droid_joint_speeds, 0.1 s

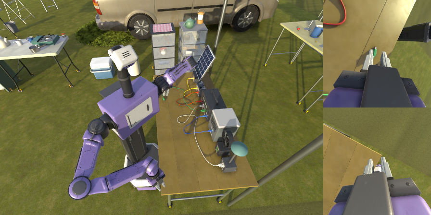R joints 77 56 80 126 -105 -88 108, 454 -171 115, 37 -2 -93, -7 -100 0, 24. L joints 145 75 -100 102 -150 75 -17, -109 469 65, 18 -51 -84, -38 -82 42, 24. Torso joints 819. Base. Camera 677 -330 1154, -48 45 -75, 72 69 -4

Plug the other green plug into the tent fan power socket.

[0.00, -0.01, 0.00, 0.00, 0.01, -0.01, 0.01, 0.74, 0.05, 0.40, 0.22, -0.34, 0.13, -0.29, 0.24, 0.82, -0.001, 0.000, 0.000, 0.00]
